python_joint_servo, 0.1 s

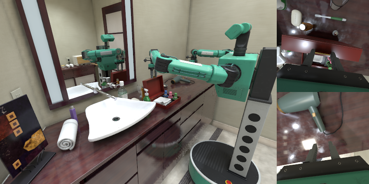R joints 105 74 -97 106 -84 95 -140, 525 -448 178, 1 0 -100, -12 -99 0, 35. L joints 105 35 -95 86 -79 94 -133, 652 196 227, 0 1 -100, -6 -100 -1, 48. Torso joints 590. Base. Camera -49 1236 569, 61 -70 -37, -77 -64 -4
right.servo_j([1.829, 1.287, -1.699, 1.853, -1.474, 1.655, -2.450])
right.gripper.move(0.035)
left.servo_j([1.833, 0.619, -1.665, 1.497, -1.371, 1.648, -2.322])
left.gripper.move(0.048)
torso.move(0.590)
base.move(0.000, 0.000, 0.000)

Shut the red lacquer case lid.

left.servo_j([1.833, 0.618, -1.666, 1.497, -1.373, 1.649, -2.322])
left.gripper.move(0.036)
